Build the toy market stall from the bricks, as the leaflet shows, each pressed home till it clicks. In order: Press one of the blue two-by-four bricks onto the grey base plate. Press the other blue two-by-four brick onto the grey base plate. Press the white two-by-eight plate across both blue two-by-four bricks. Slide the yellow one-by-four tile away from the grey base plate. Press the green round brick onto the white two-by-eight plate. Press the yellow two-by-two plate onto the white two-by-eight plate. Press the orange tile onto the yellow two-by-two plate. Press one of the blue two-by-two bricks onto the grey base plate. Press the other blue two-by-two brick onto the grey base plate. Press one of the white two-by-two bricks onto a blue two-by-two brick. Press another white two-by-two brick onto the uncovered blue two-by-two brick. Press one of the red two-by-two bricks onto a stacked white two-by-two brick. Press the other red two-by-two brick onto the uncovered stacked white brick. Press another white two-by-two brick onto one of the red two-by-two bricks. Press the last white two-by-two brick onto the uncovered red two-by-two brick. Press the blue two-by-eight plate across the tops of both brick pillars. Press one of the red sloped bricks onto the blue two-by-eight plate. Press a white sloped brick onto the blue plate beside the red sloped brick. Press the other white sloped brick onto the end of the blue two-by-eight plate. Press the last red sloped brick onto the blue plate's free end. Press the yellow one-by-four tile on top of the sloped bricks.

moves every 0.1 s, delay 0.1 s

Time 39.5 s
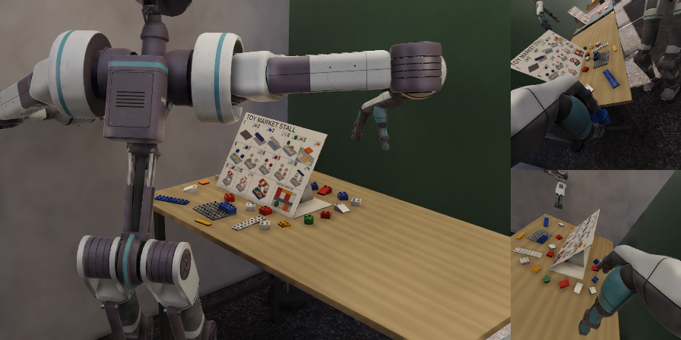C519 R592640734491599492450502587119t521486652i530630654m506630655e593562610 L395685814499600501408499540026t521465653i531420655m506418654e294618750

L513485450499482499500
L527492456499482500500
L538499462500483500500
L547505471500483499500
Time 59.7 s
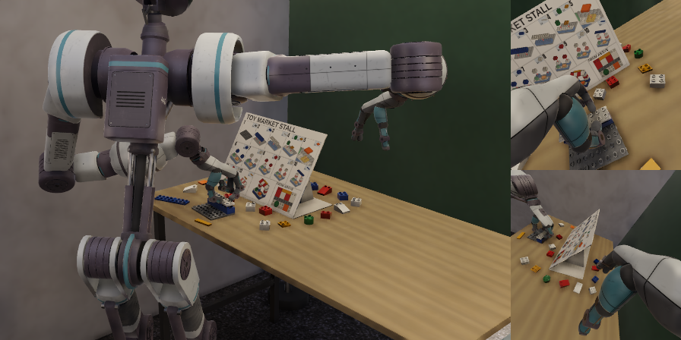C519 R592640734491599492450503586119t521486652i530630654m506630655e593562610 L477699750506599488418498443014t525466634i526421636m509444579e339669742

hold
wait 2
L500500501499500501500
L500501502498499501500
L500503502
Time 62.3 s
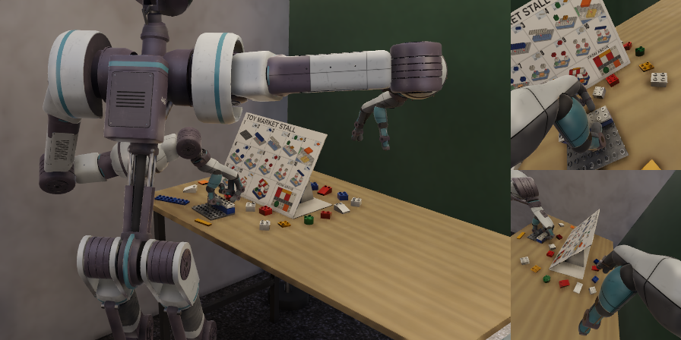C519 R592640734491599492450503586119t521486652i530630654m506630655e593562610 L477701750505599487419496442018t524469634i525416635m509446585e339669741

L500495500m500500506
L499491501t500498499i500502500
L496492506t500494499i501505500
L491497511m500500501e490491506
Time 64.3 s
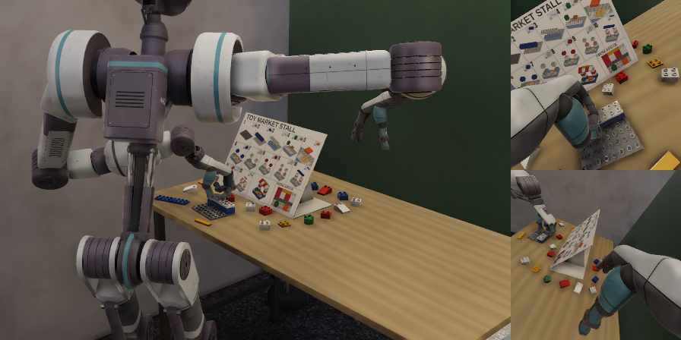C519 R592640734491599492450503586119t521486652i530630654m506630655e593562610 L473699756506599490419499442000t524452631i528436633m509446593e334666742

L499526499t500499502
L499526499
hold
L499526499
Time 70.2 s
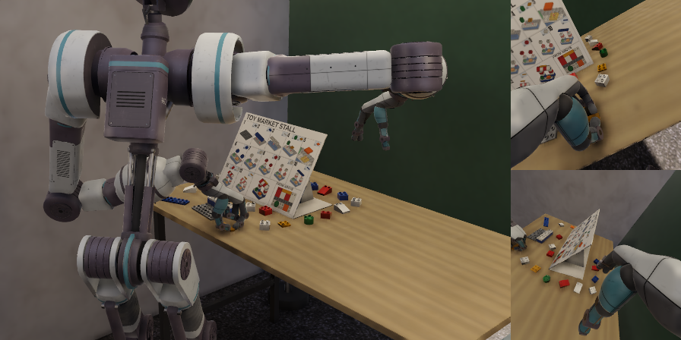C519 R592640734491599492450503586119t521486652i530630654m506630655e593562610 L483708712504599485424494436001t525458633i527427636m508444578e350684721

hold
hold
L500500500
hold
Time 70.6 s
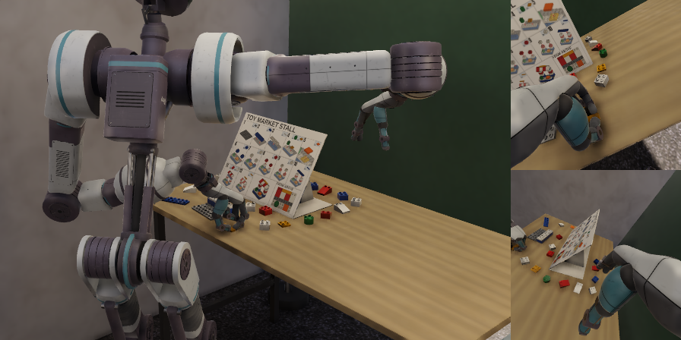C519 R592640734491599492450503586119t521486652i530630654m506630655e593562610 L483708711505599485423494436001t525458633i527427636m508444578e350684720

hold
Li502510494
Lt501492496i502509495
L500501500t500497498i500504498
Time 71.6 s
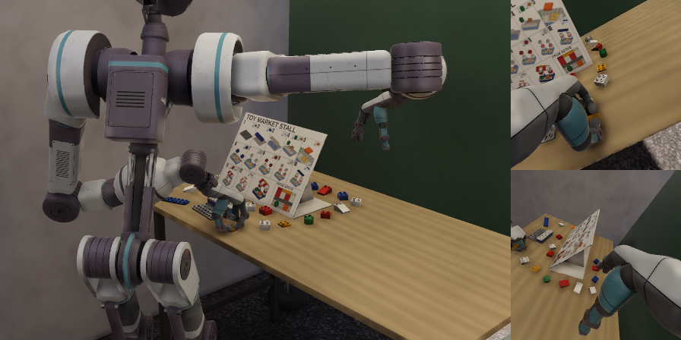C519 R592640734491599492450503586119t521486652i530630654m506630655e593562610 L483708711505599485423494436003t524459633i527426635m508444578e349685720

Lt500507501i498489500m500500507
Lt500505500i498489500m500500507
Li499492501m500500508
Lm500500507
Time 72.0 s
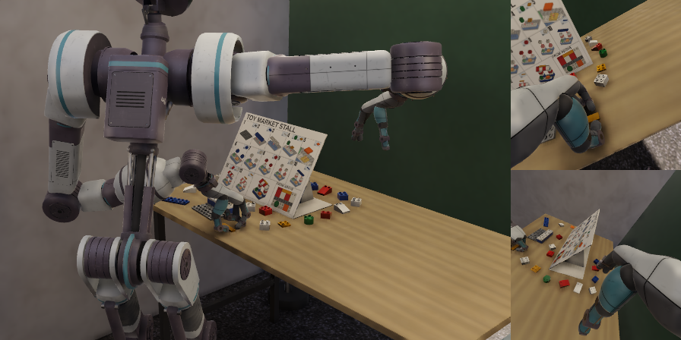C519 R592640734491599492450503586119t521486652i530630654m506630655e593562610 L483708711505599485423494436013t524465633i526418634m508445583e349685720

Li499498501m500501506
Li499499501
Li499500501
Li500501501
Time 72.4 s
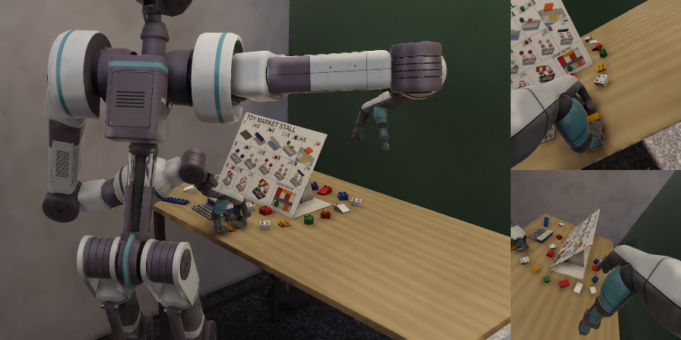C519 R592640734491599492450503586119t521486652i530630654m506630655e593562610 L483708711505599485423494436016t524467633i525414635m508446592e349685720

L500500500t500504500i499497501
L500496500t500506500i499494501
L500490500
L507480500500501500500i500498500
L517472498500503500500i500502499
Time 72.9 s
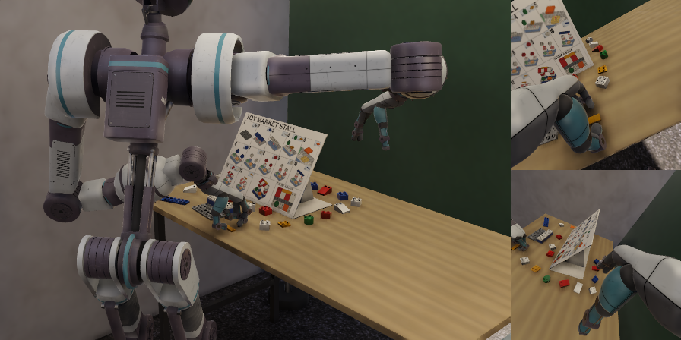C519 R592640734491599492450503586119t521486652i530630654m506630655e593562610 L483706711505599485424494436023t524472633i525409636m508446592e350685720

L533475496501504500500e545503514
L547484496501505500500e556503513
L555493497501505500500e559502510
L557498501501505500500e556499508
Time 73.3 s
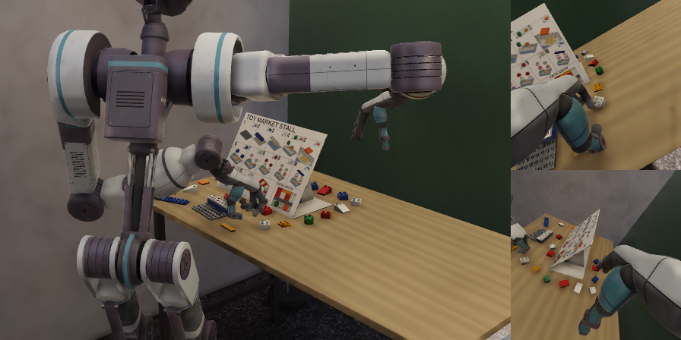C519 R592640734491599491450503586119t521486652i530630654m506630655e593562610 L499696710504599486420495441023t524472633i525411635m508446592e367686725

L556501508501505499500e551495509
L555502516501505499500e546492512
L552502524501505499500e541490514
L549501529501505498500e536486517
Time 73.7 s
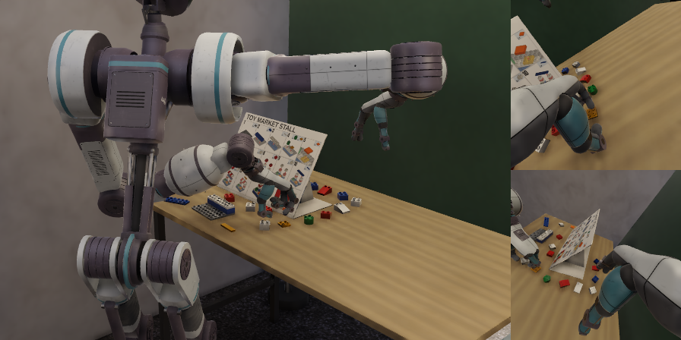C519 R592640734491599491450503586119t521486652i530630654m506630655e593562610 L520697713503599487416495446023t524472633i525411635m508446592e390684729

L543501530501504498500e529479528
L536501528501503498500e523471540
L526501522500502498500e515472536
L516501515e509481524
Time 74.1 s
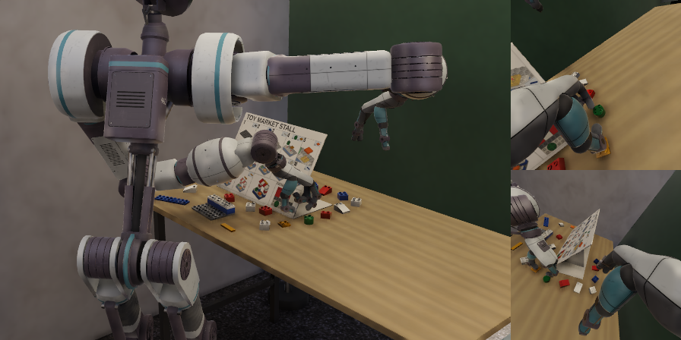C519 R592640734491599491450503586119t521486652i530630654m506630655e593562610 L540697726503599489412497452023t524472633i525411635m508446592e404675741

L507501508500500499500e503491511
hold
hold
hold
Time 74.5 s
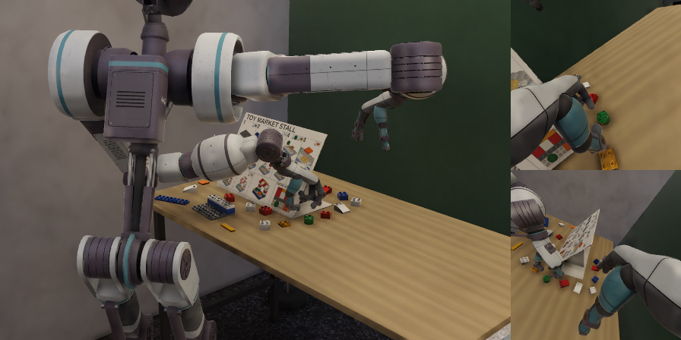C519 R592640734491599492450503586119t521486652i530630654m506630655e593562610 L543697728504599488412497452023t524472633i525411635m508446592e407670747

hold
L503503498e502497503
L506507496e504493507
L507514495500501500500e505491509
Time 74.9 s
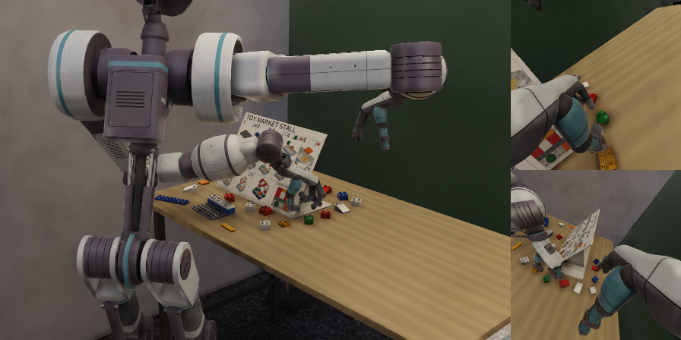C519 R592640734491599492450503586119t521486652i530630654m506630655e593562610 L543698728504599488412498452023t524472633i525411635m508446592e407669747

L507520495t500499500i500502500e503496504
L504519497t500495500i501505500
L501514499
L500507500i501505500
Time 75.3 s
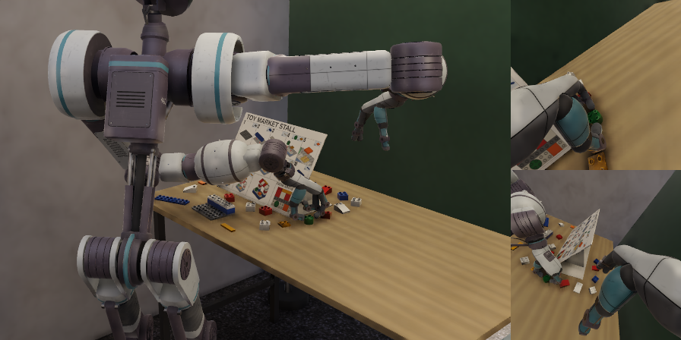C519 R592640734491599491450503586119t521486652i530630654m506630655e593562610 L546705726503599488412497453019t524470633i525414635m508446592e409668749

Li500505500
Lt500499500i500505500
Lt500501500i500501500
Lt501496498i501505497m500500497
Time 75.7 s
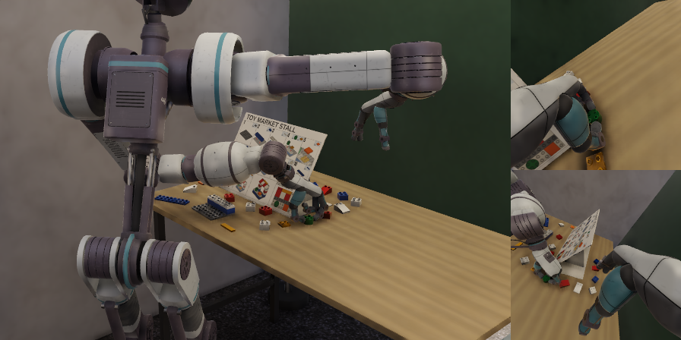C519 R592640734491599492450503586119t521486652i530630654m506630655e593562610 L546707726504599488412498453015t524468633i526419635m508446592e408668748

Lt501491497i502509496m500501496
Lt501489497i502510496m500500496
Lt501488497i502512496m500500496
Lm500500496
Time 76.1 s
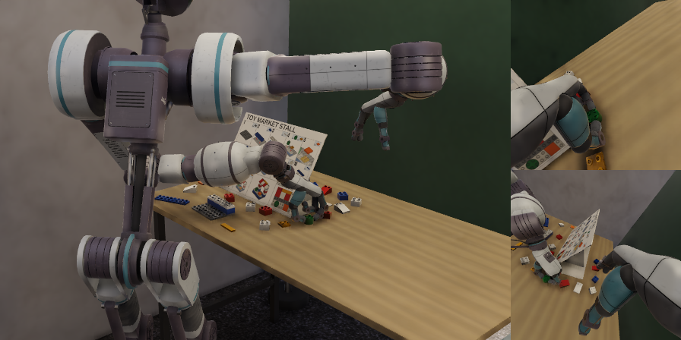C519 R592640734491599492450503586119t521486652i530630654m506630655e593562610 L546707726504599488412498453013t525466632i526420635m509446588e408668748

Li502513495m500500496
Lm500500496
hold
L500499500m500500496
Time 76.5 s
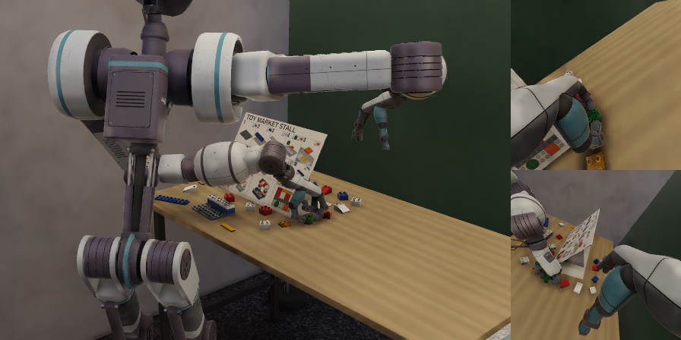C519 R592640734491599492450503586119t521486652i530630654m506630655e593562610 L546706726504599488412498453012t525466633i526420635m509446583e408668748

L500495500
L500489500500501500500
L500480501500506500500m500498499
L499472501500511500500e502481521
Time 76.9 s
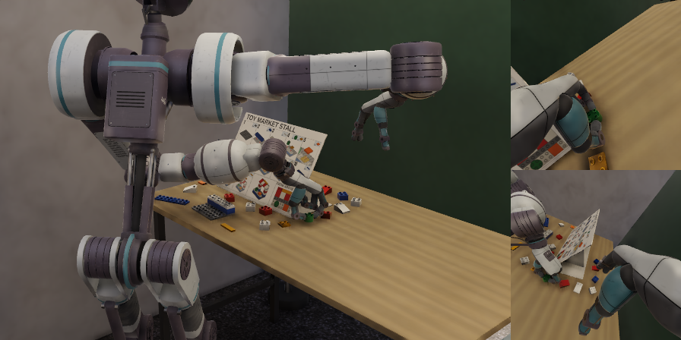C519 R592640734491599492450503586119t521486652i530630654m506630655e593562610 L546704726504599488412498453012t525466633i526420636m509446580e409668749

L496466501500515500500e501465537
L492465503500517500500e497458542
L484468506499519500500e489464537
L476473508498519500500e480473529
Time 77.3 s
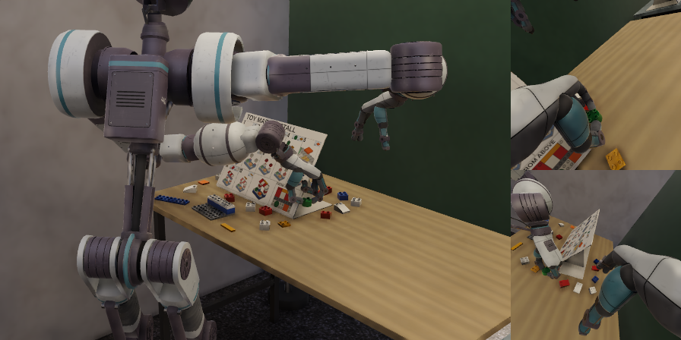C519 R592640734491599492450503586119t521486652i530630654m506630655e593562610 L543689727501599489403498475013t525466633i526420636m509444579e409655762

L469482510499519500500
L466490512499519501500
L464499512499519501500
L464503512499519500500
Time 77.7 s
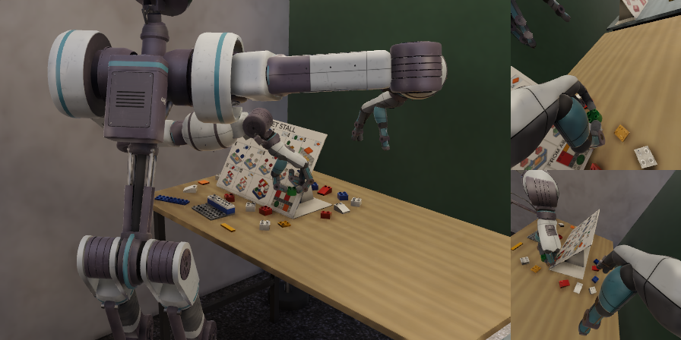C519 R592640734491599492450503586119t521486652i530630654m506630655e593562610 L530683731498599489400498502013t525466633i526420636m509444579e398646772

L463506512499520501500
L463506512499520501500
L463506512498519501500
L463506512499519501500e472495504
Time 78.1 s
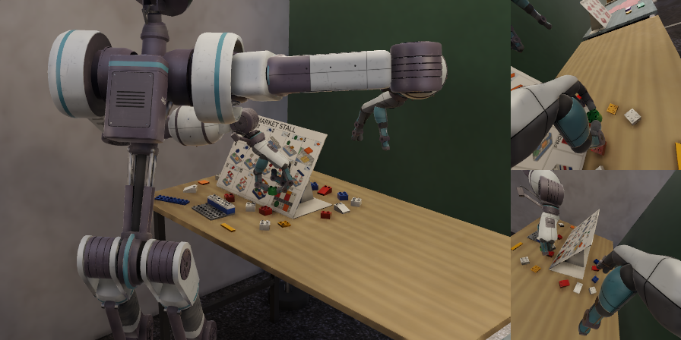C519 R592640734491599492450503587119t521486652i530630654m506630655e593562610 L515685736495599490405498530013t525466633i526420636m509444579e385640778

L463506512499519501500e474497502
L463507511499519501500
L463506512499519501500
L463506512499519501500
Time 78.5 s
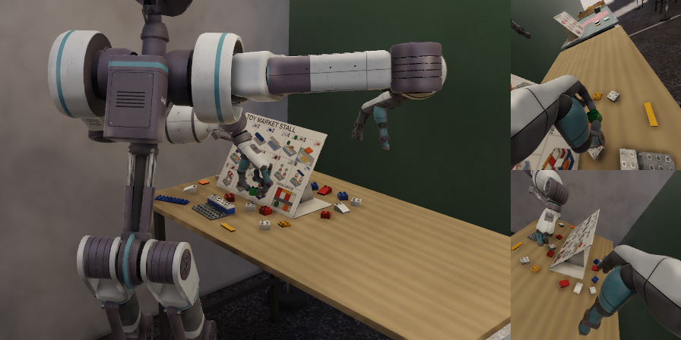C519 R592640734491599492450503587119t521486652i530630654m506630655e593562610 L499687741492599492416498555013t525466633i526420636m509444579e373638779

L464507512499519501500
L465509512499519501500
L468510510500517501500
L473512509500514501500e488495500
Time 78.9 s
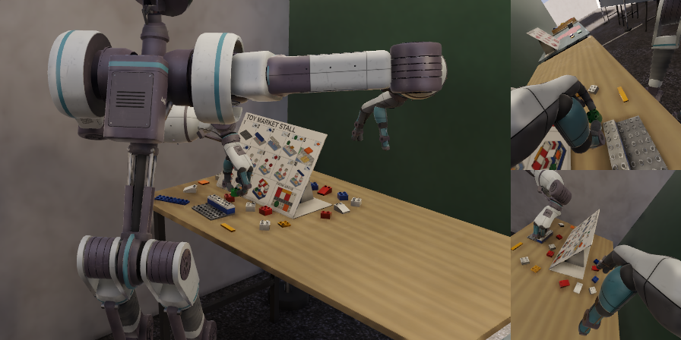C519 R592640734491599492450503587119t521486652i530630654m506630655e593562610 L484690747490599494434498575013t525466633i526420636m509444579e364636779

L483512505500509501500e493497500
L491511503500504501500
L497508500
L499503501
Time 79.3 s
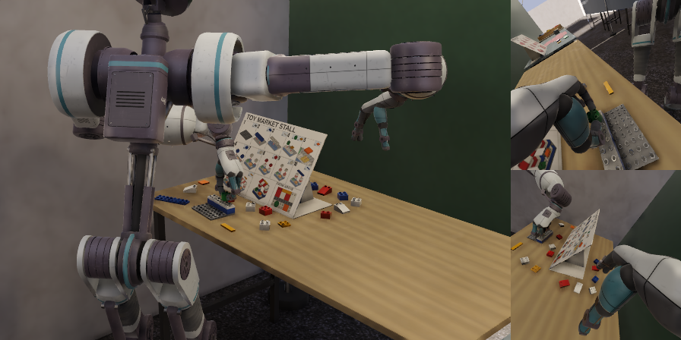C519 R592640734491599492450503586119t521486652i530630654m506630655e593562610 L478695748489599495443498582013t525466633i526420636m509444579e360635779

hold
hold
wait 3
L500502501499500499500
L500504503498499498500
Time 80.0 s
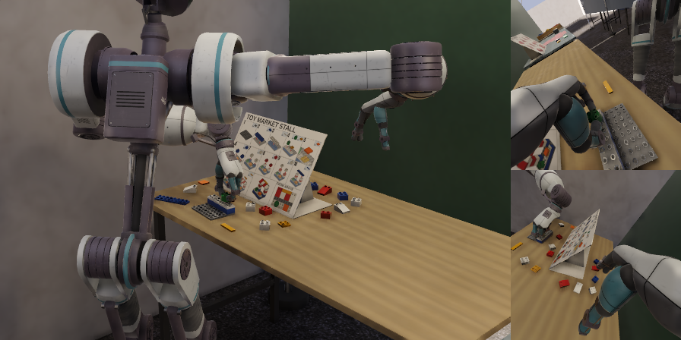C519 R592640734491599492450503586119t521486652i530630654m506630655e593562610 L478695749489599495443498582013t525466633i526420636m509444579e360636779

L499505503498499498500
L499505501
L500505499
L501505499
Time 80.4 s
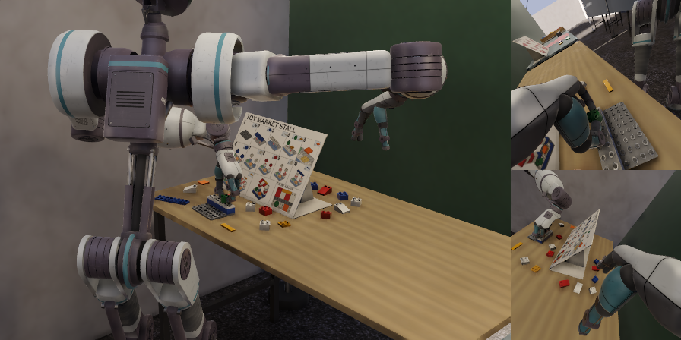C519 R592640734491599492450503586119t521486652i530630654m506630655e593562610 L478697749491599493442501581013t525466633i526420636m509444579e359637778

L501505500
L500506500
L500509500
L500510500
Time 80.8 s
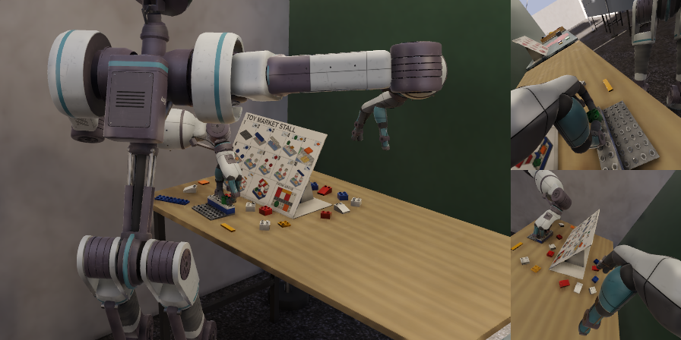C519 R592640734491599492450503586119t521486652i530630654m506630655e593562610 L478699749491599493442501581013t525466633i526420635m509444579e359638777

L500508500
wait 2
L500503500t500494499i501507498
L500499500t500499500i500501500
L500499500t500501500i500499500
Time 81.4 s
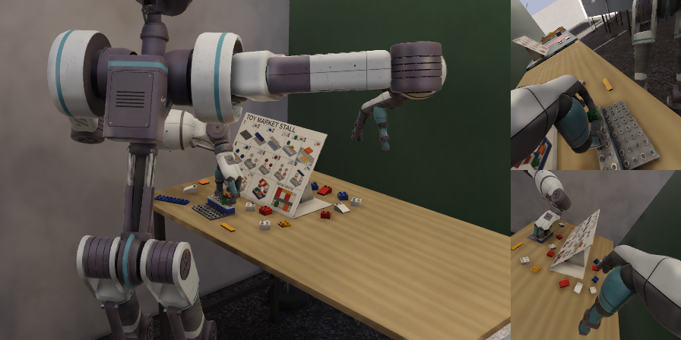C519 R592640734491599492450503586119t521486652i530630654m506630655e593562610 L478699749491599493442501581013t525466633i526420635m509444579e359638777

hold
L500499500t500502500i500500499
Li500499500
L500494501t500505500i499496500
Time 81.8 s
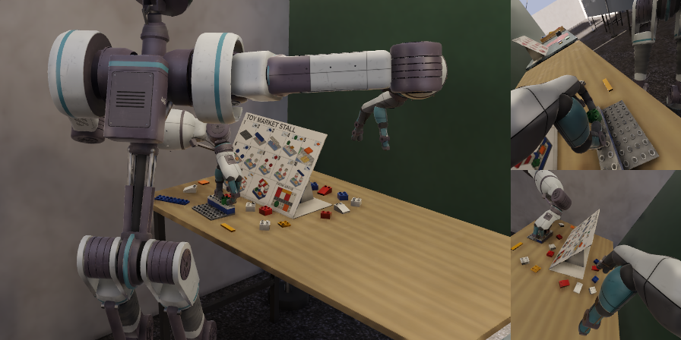C519 R592640734491599492450503586119t521486652i530630654m506630655e593562610 L478699749491599493442501581016t525468633i526418635m509444579e359638777

L501489500t500505500i499495500
L507480497500501500500t500503500m500501503
L515475491500503500500t500499500m500501507e518489510
L529479485500504501500m500500507e534491510
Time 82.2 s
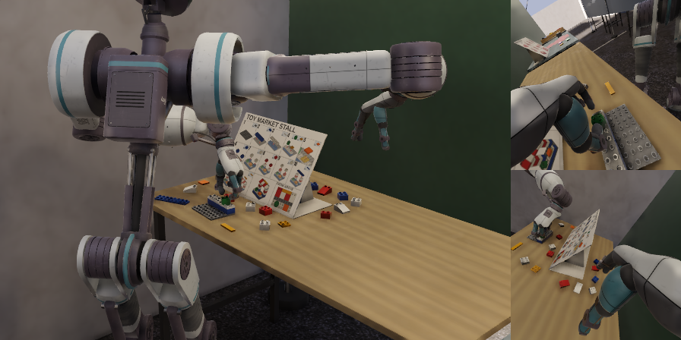C519 R592640734491599492450503586119t521486652i530630654m506630655e593562610 L480693748491599493443501582023t525472633i525413635m509445581e360637778

L541488479500504501500t499499500m500500508e547498506
L548497475500504501500m500500507e554503502
L548503475501505501500
L548505475501505500500
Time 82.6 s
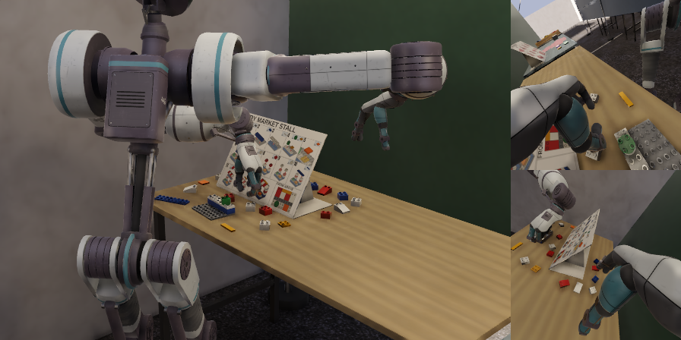C519 R592640734491599491450503586119t521486652i530630654m506630655e593562610 L497688739489599494448500585022t524471633i525413635m509445591e378635781

L547505475501504500500m500500501
L547507475501504500500e553503489
L546510476501505500500e551502487
L539514479500504499500e543504486
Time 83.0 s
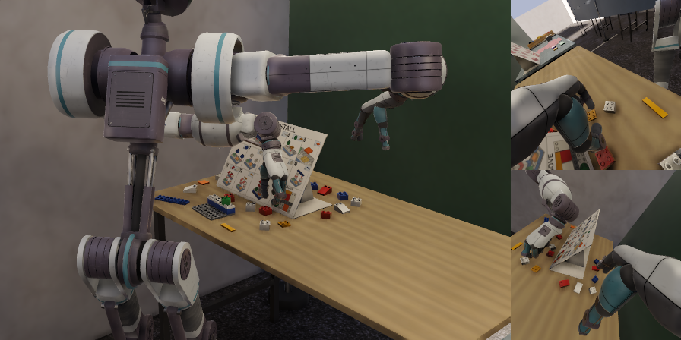C519 R592640734491599491450503586119t521486652i530630654m506630655e593562610 L517691729488599496454498589022t524471633i525413635m509445593e402637777

L529518484500503499500
L515517492
L505513498
L500507500
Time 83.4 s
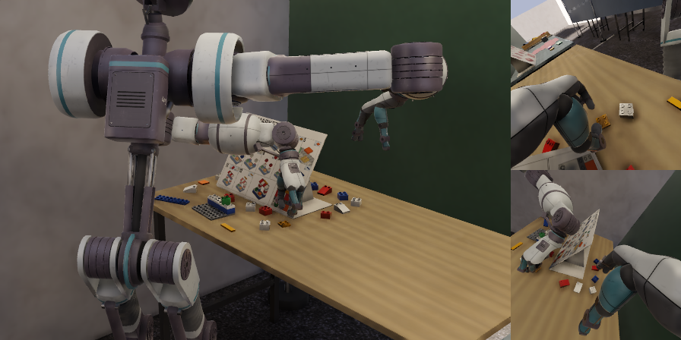C519 R593640734491599492450503586119t521486652i530630654m506630655e593562610 L527698723487599496458498591022t524471633i525413635m509445593e417639772

hold
hold
hold
hold
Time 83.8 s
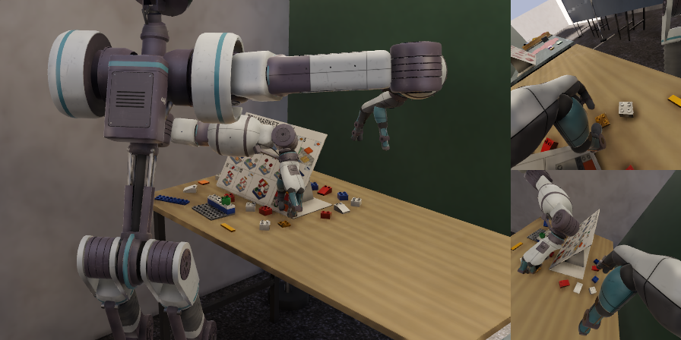C519 R592640734491599492450503586119t521486652i530630654m506630655e593562610 L527699723488599497457498590022t524471633i525413635m509445593e417640771

hold
L498504499
L497509497
L496517495
L497521495
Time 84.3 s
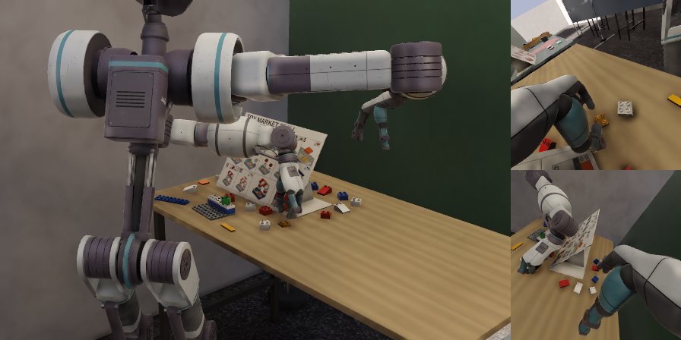C519 R592640734491599492450503586119t521486652i530630654m506630655e593562610 L527701723488599496457498590022t524471633i525413635m509445593e416641771

L498519497
L499513499
L500506500
hold
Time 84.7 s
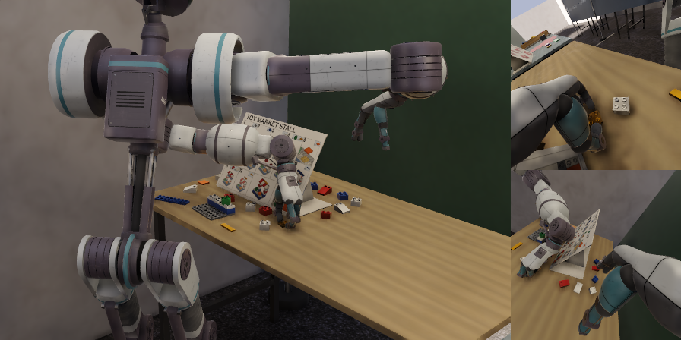C519 R592640734491599492450503586119t521486652i530630654m506630655e593562610 L526708721488599496457498590022t524471633i525413635m509445593e415645769

L500501500t500498500i500501500
Lt500495500i500504500
hold
Li500504501
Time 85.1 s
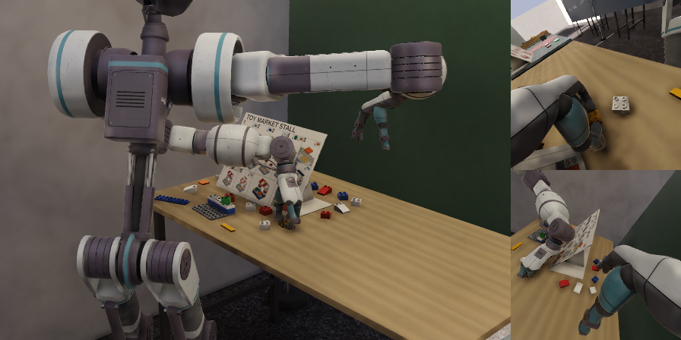C519 R592640734491599492450503586119t521486652i530630654m506630655e593562610 L526709721488599496457498590017t524468633i525415635m509445593e415645768

Lt500498500i500504501
Li500504501
Lt500502500i500501500
Lt500499499i500503499m500500499
Lm500500497
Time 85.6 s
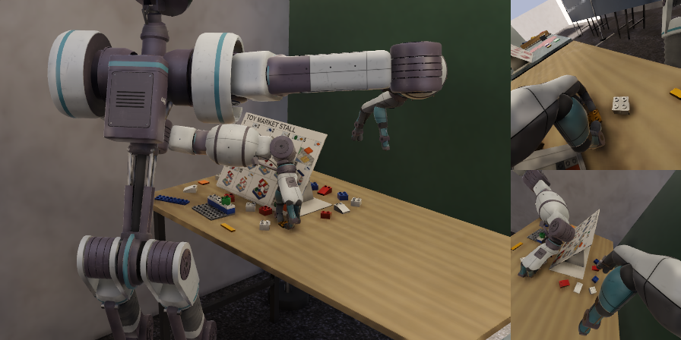C519 R592640734491599492450503586119t521486652i530630654m506630655e593562610 L526708721488599496457498590014t524466633i526419636m509445593e415645768

Lt501497499i501503499m500500496
Lt501497499i501503499
Lm500500498
hold
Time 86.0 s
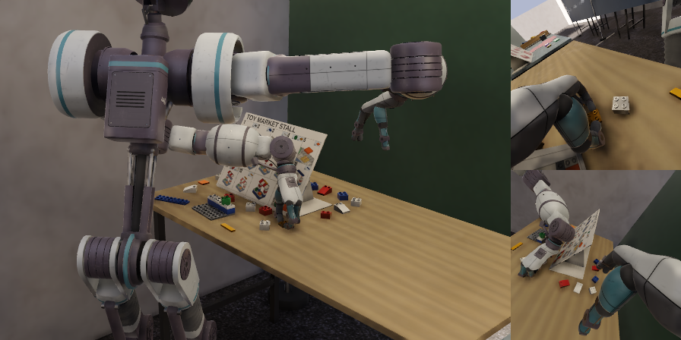C519 R592640734491599492450503586119t521486652i530630654m506630655e593562610 L526709721488599497457498590013t525466633i526419635m509445588e415645768

L500500500
L500495500
L498490501500499500500
L494485505500494500500t500496499i500504499m500500499
L488483509500489500500e478493512
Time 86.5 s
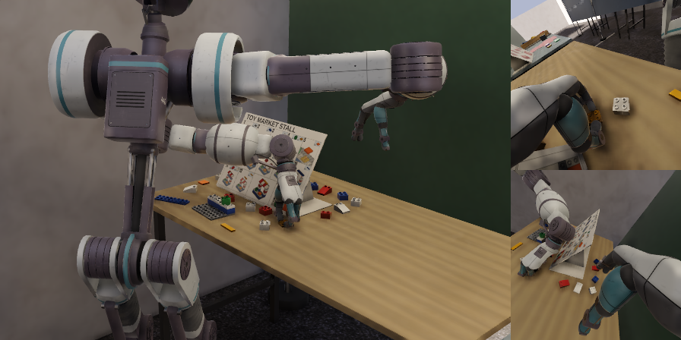C519 R592640734491599492450503586119t521486652i530630654m506630655e593562610 L525707721488599497457498590013t525466633i526419635m509445588e415644769

L483484512500485500500t500495498i500506498m500500498
L479487514500483500500
L477490516500481500500t500493498i501507498m500500497
L477490516500481500500
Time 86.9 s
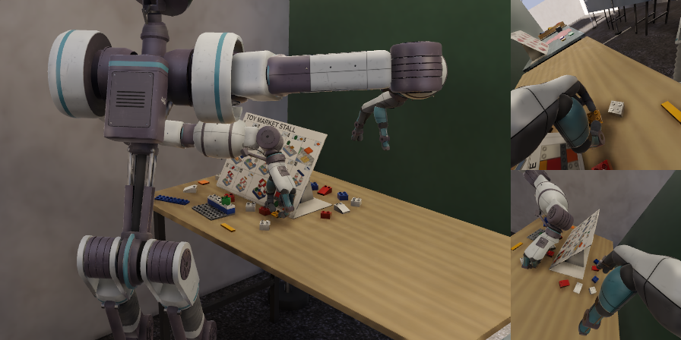C519 R592640734491599492450503586119t521486652i530630654m506630655e593562610 L519700726489599495440498580013t525466633i526420635m509445586e402642774

L477492516500481500500t500492497i501508497m500500498
L477493516500481500500
L477494517499481500500t501490496i502509496m500500498
L477494517500482500500e460497502
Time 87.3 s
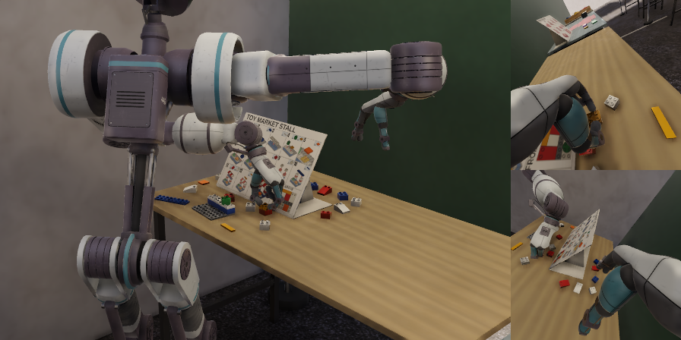C519 R592640734491599492450503587119t521486652i530630654m506630655e593562610 L509696733491599492420498559013t524466633i526420636m509445584e384642776

L476494517500482500500t501489496i502511495m500500498
L476493516500481500500
L476494516500481500500t502488496i502512495m500499498
L477494516500481500500
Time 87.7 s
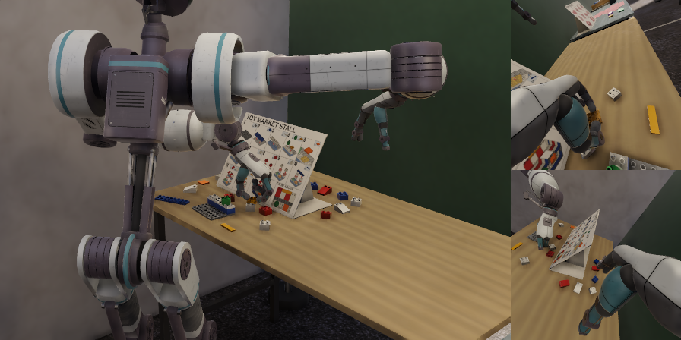C519 R592640734491599492450503587119t521486652i530630654m506630655e593562610 L500694740494599489406498535013t524466634i526420636m509445581e367642776

L477494517500482500500
L476494516500482501500
L476493517501481501500
L476494516501481500500
